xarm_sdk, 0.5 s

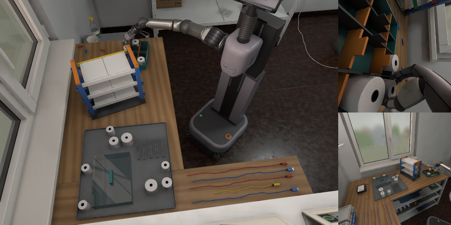R 282 -738 58, -5 -50 -87, 100 -10 0, 35, tips 12 13 104, 20 61 105, 5 61 105, -8 37 47. Base. Camera 1047 414 1207, -39 -38 -84, -69 72 0
arm.set_servo_cartesian([282.5, -737.7, 58.3, 180.0, 29.9, 84.4])
arm.set_gripper_position(368)
arm.move_thumb(11.9, 13.5, 104.4)
arm.move_index(20.1, 60.5, 105.5)
arm.move_middle(5.3, 61.3, 105.5)
arm.move_ring(-8.2, 36.5, 47.0)
base.move(0.0, 0.0, 0.0)

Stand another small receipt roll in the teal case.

arm.set_servo_cartesian([282.8, -738.1, 58.4, 180.1, 29.8, 84.5])
arm.set_gripper_position(488)
arm.move_thumb(12.2, 7.5, 104.4)
arm.move_index(20.4, 67.8, 105.4)
arm.move_middle(5.4, 68.2, 105.5)
arm.move_ring(-8.2, 35.5, 48.5)
base.move(0.1, 0.0, 0.0)
